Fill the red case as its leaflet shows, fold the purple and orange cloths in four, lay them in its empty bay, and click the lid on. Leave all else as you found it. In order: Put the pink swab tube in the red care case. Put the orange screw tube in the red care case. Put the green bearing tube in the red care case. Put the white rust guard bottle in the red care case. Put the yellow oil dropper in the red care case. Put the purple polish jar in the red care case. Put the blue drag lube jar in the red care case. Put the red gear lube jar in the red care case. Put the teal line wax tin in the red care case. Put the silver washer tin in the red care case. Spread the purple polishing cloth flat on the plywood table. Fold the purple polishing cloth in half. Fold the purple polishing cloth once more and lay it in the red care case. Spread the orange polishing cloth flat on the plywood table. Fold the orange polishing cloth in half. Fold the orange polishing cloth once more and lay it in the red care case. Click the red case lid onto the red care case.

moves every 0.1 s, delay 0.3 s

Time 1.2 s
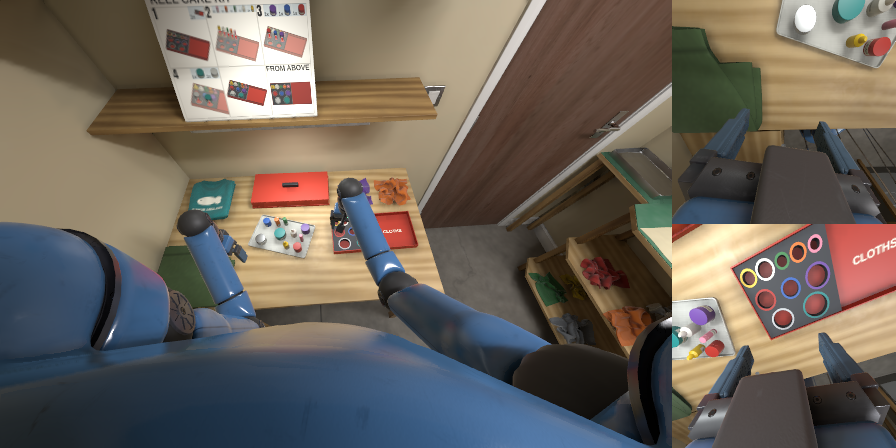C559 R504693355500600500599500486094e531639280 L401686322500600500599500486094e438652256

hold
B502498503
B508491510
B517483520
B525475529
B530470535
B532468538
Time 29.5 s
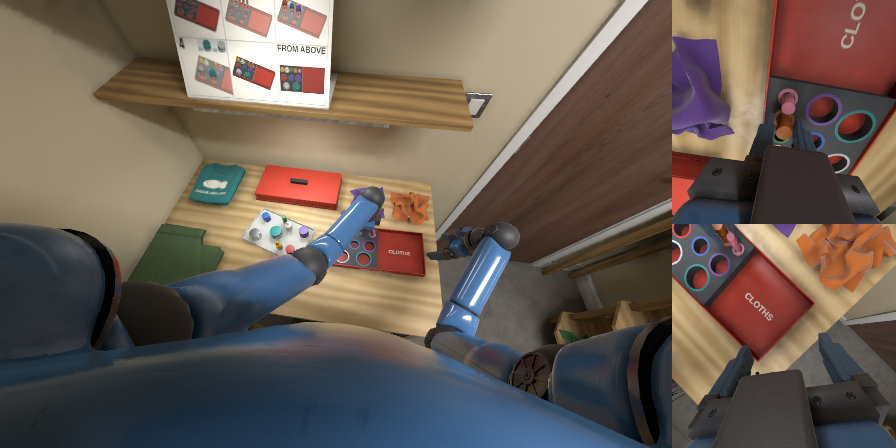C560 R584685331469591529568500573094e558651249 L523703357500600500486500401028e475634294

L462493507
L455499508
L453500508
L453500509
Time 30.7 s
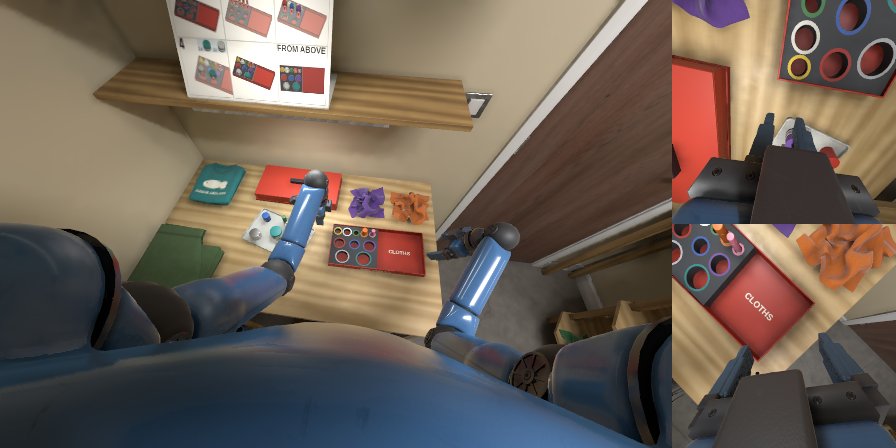C559 R584685331469591529568500573094e558651250 L473696366501600500486500401028e452643290

L458500508
L461499508
L464500507
L469502506
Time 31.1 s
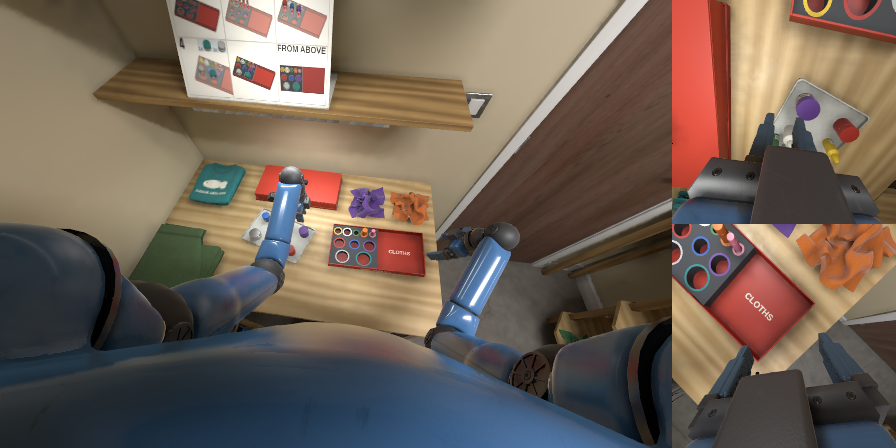C559 R584685331469591529568500573094e558651250 L454696370501600500486500401028e445643291

L475506505
L484512503
L493518501
L499518500
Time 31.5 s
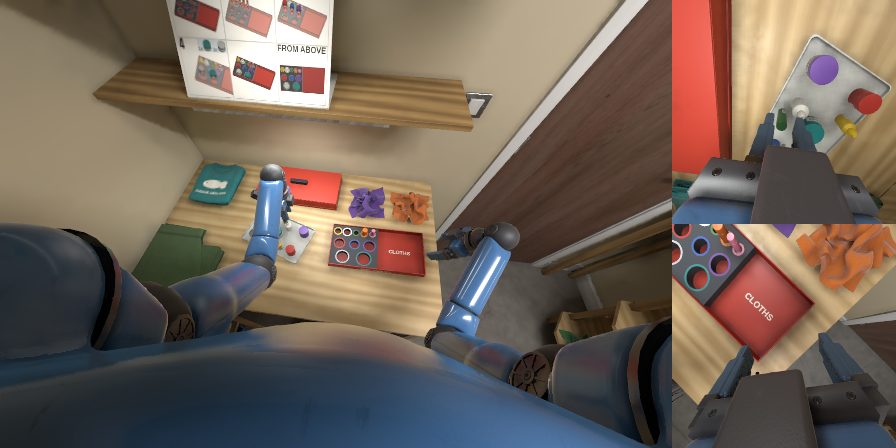C560 R584685331469591529568500573094e558651249 L440697373501600500486500401028e441642293

L501515500
L501511500
L500508500
L500504500
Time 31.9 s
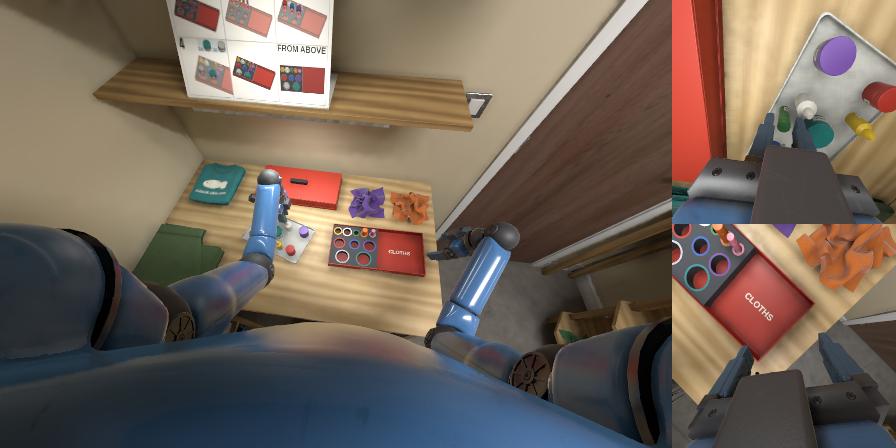C560 R584685331469591529568500573094e558651249 L438704373500600500486500401028e440642293

hold
hold
L500500500
hold
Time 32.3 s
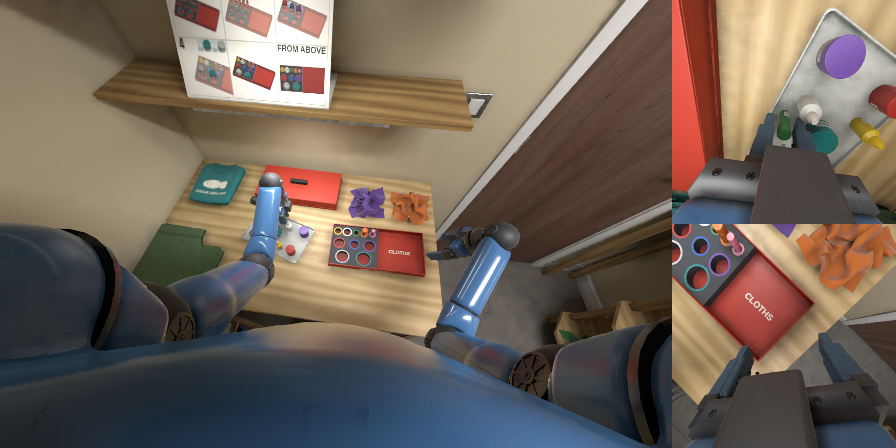C559 R584685331469591529568500573094e558651250 L438707373500600500486500401028e440641294

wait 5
L500500499500500500496
hold
hold
L500499500
L500499500500500500496
hold
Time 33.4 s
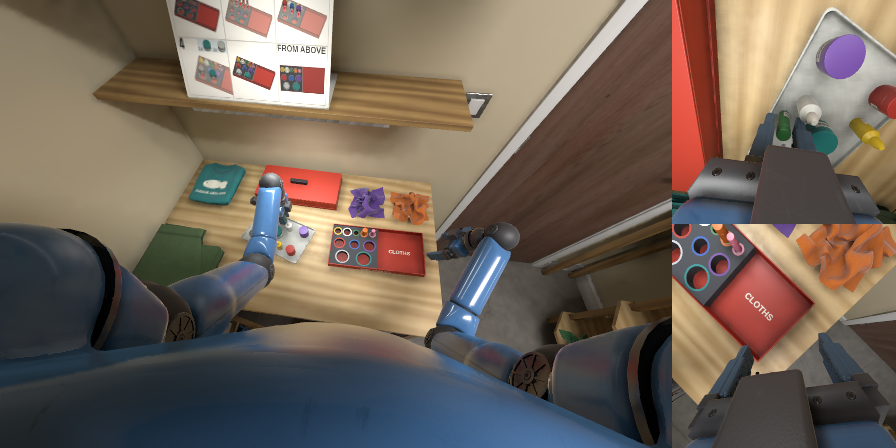C559 R584685331469591529568500573094e558651250 L438707373500600500486500401024e440642293

L500500500500500500496
hold
L500500500500500500496
hold
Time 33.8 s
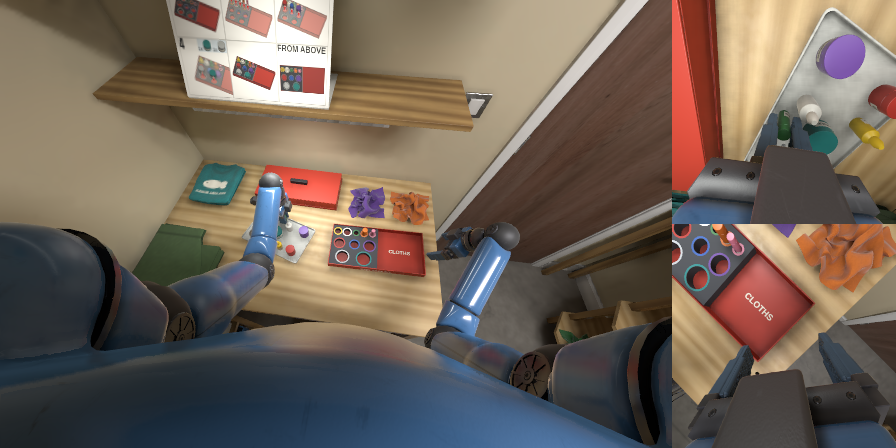C559 R584685331469591529568500573094e558651250 L438707373500600500486500401018e440642293

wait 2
L500493500
L500485500
L500477500
L501470499
L509467498
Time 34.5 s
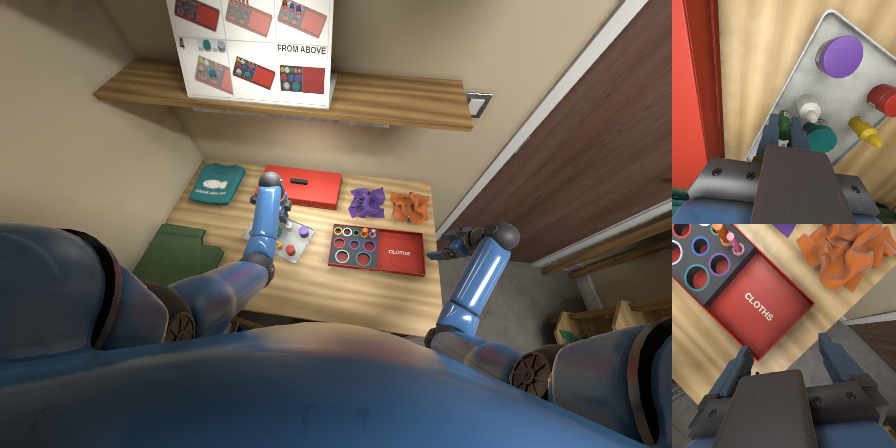C560 R584685331469591529568500573094e558651249 L438704373500600500486500401017e440642293

L519471496
L531483494
L541494491
L545499491
